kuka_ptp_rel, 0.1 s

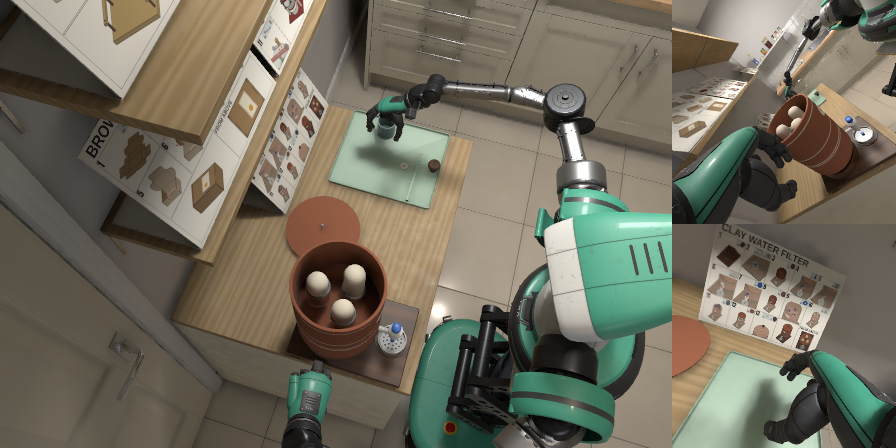R joints 105 80 -116 80 104 -37 11, 536 -499 132, 4 26 -97, 98 -21 -1, 66, tips 15 6 125, 24 87 125, 6 87 126, -10 40 66, -21 40 59. L joints 70 56 -26 81 114 -100 -60, 485 298 389, 19 -25 -95, -4 97 -26, 24, tips 15 -27 124, 23 -67 125, 6 -66 125, -10 -40 66, -22 -40 59. Torso joints 314. Base. Camera 382 484 1556, 13 -42 -90, -96 -29 0

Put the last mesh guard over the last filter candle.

R: PTP_REL {A1 -2.96, A2 -1.69, A3 1.05, A4 -5.10, A5 5.21, A6 0.38, A7 -5.48}
R: GRIP(66.5)
L: GRIP(23.8)
